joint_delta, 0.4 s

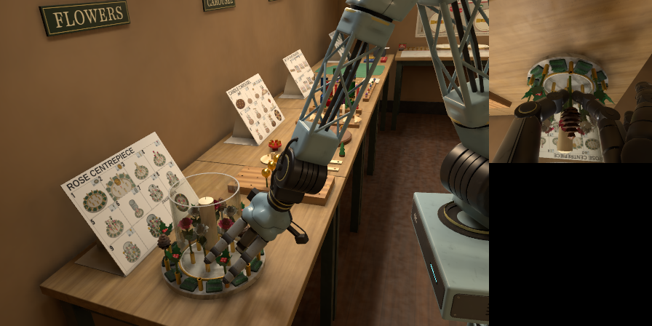R joints -23 16 -5 141 -96 20 44, 580 62 122, 50 -23 -84, 41 91 0, 2, tips 0 -14 176, 30 116 164, 0 12 179, -30 116 164. Torso joints 452. Camera 377 817 692, 23 -88 -41, -97 -22 -7

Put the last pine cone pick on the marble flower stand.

R509525507501429504574498t500501500i500500500m500496499r500500499
